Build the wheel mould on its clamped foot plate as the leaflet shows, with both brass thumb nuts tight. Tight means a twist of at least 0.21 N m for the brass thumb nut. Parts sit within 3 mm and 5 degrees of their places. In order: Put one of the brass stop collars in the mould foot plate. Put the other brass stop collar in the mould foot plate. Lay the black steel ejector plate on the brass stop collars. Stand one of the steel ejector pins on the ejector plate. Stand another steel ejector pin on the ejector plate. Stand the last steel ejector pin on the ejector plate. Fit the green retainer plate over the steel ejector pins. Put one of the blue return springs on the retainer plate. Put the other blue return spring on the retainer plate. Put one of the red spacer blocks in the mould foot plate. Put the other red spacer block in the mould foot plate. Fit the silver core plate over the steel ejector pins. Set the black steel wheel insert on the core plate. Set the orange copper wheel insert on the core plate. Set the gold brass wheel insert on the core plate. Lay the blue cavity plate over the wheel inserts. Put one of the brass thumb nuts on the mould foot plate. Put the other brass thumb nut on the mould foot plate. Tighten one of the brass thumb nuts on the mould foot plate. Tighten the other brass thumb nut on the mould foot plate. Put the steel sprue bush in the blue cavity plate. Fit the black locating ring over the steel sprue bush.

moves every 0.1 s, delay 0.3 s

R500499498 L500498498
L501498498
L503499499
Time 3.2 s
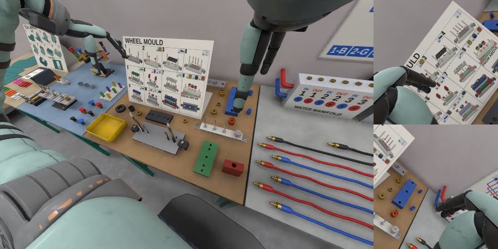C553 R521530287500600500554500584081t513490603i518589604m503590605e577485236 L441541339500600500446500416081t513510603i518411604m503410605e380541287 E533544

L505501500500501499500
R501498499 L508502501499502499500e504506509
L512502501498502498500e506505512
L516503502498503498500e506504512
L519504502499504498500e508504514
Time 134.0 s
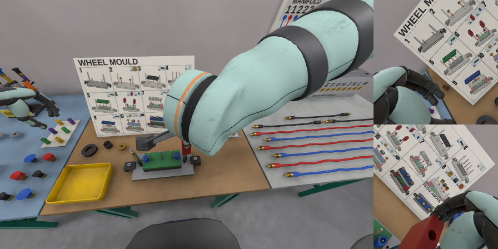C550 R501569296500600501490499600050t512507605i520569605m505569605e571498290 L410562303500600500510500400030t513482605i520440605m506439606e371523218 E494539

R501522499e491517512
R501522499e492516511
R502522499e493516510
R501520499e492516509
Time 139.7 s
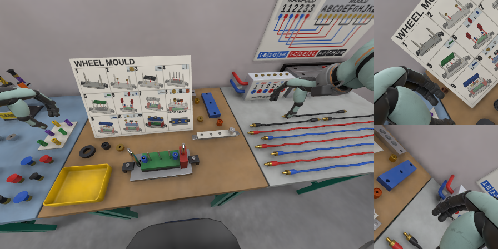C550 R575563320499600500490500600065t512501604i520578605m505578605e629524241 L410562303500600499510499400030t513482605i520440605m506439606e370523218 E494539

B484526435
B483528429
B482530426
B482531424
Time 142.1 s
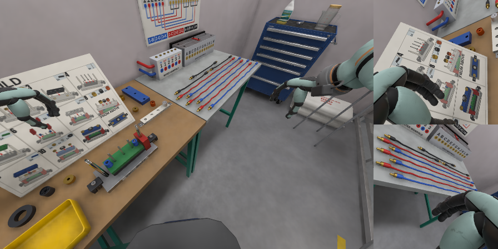C550 R575563321499600500491500600065t512501604i520578605m505578605e630524243 L410562304500600500509500400030t513482605i520440605m506439606e371523218 E494539

E624500
E621500
E602500
E569500
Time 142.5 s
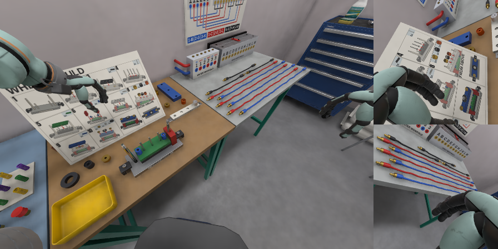C549 R604563288499600500527500596065t512501604i520578605m505578605e628524196 L444563331500600500473500404030t513482605i520440605m506439606e377523265 E516539

hold
hold
hold
hold
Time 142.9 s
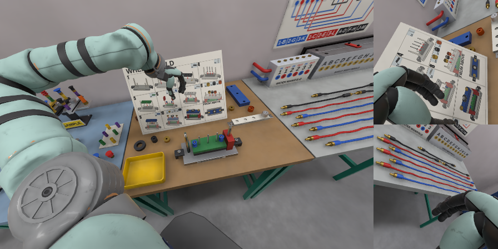C547 R620564243499600500562500579065t512501604i520578605m505578605e607525150 L489563345500600500438500421030t513482605i520440605m506439606e401524310 E539539

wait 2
L499496499
L498482501499500499500t500506500i500494500m499495500
L496467503498499498500t500511500i500489500m499489500
L492460508498499497500t500516500i500484500m500484500
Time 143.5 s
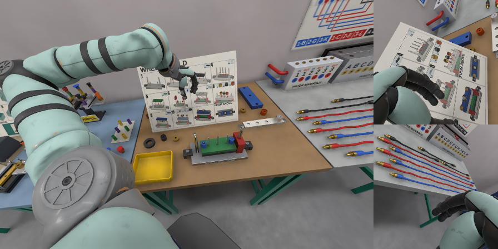C547 R621564237499600500566500575065t512501604i520578605m505578605e602525144 L495564345500600500434500425030t513482605i520440605m506439606e406524315 E541539

L487459514498500496500t500515500i500485500m500485500
L481462521497499496500
L475468528497499497500
L471475534497499497500
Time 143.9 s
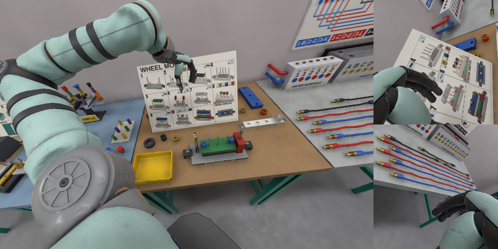C547 R621564237499600500566500575065t512501604i520578605m505578605e602525144 L492550348503600497435500424054t513493605i520427605m505427606e405523314 E541539

L468482538497499496500
L466488540498499496500
L465494541498499497500
L465498541497499497500
